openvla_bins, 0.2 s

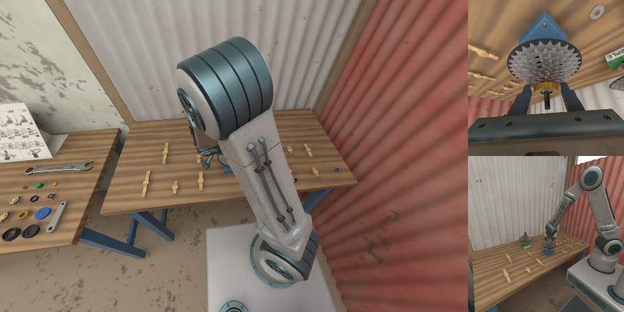R -12 -30 762, 35 5 94, -83 -44 33, 52. Base. Head -7 52. Camera 732, 0 -61 -79

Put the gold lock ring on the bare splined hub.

128 128 128 110 120 134 120 128 128 128 128 128
